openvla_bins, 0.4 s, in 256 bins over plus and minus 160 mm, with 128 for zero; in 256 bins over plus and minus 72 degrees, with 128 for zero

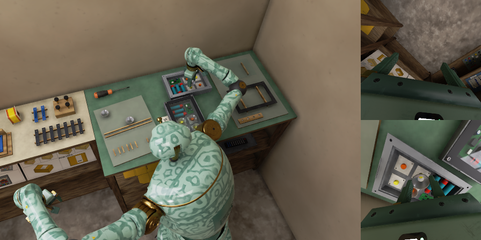R 64 -218 1645, -2 54 84, -46 74 -49, 42. L -556 385 1214, -4 53 85, -56 69 -46, 110. Base. Camera 2138, 5 -53 -85

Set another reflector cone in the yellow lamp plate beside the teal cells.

128 132 135 128 128 128 89 128 128 128 128 128 128 255 128 128 128
